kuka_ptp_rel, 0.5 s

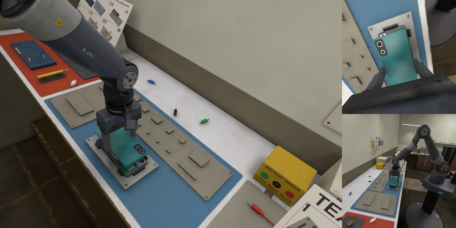R joints 51 47 91 0 42 -84, 341 -352 49, 0 0 -100, -53 85 0, 77. Torso joints 544. Base. Camera -75 -350 522, 72 -24 -65, -20 -97 14

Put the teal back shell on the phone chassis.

PTP_REL {A1 1.41, A2 0.67, A3 1.03, A4 0.30, A5 -1.32, A6 -2.13}
GRIP(72.6)
